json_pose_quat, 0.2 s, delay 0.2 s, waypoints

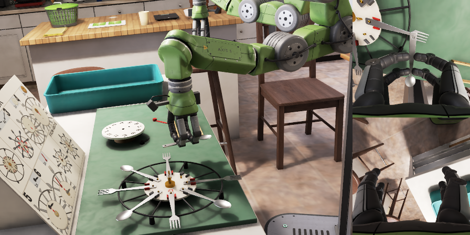R 516 -465 985, 0 0 -100, 0 100 0, 126, tips 18 -74 147, 18 74 147, -18 74 147, -18 -74 147. L 413 415 889, 0 -1 -100, 53 -85 1, 6, tips 18 12 131, 18 -10 130, -18 -9 131, -18 9 131. Base. Camera 170 1389 1362, 24 -90 -37, -97 -23 -8
{"right": {"position": [0.516, -0.465, 0.985], "rotation": [0.000, 0.000, 1.000, 0.001], "gripper": 0.126, "thumb": [0.018, -0.074, 0.147], "index": [0.018, 0.074, 0.147], "middle": [-0.018, 0.074, 0.147], "ring": [-0.018, -0.074, 0.147]}, "left": {"position": [0.413, 0.415, 0.889], "rotation": [0.004, 0.962, 0.274, 0.001], "gripper": 0.006, "thumb": [0.018, 0.012, 0.131], "index": [0.018, -0.010, 0.130], "middle": [-0.018, -0.009, 0.131], "ring": [-0.018, 0.009, 0.131]}, "base": [0.000, 0.000, 0.000]}

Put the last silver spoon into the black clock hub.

{"right": {"position": [0.516, -0.466, 0.985], "rotation": [0.000, 0.000, 1.000, 0.000]}, "left": {"position": [0.379, 0.486, 0.871], "rotation": [0.001, 0.856, 0.516, 0.001], "gripper": 0.001, "thumb": [0.018, 0.004, 0.126], "index": [0.018, 0.002, 0.123], "middle": [-0.018, 0.003, 0.123], "ring": [-0.018, -0.003, 0.123]}}
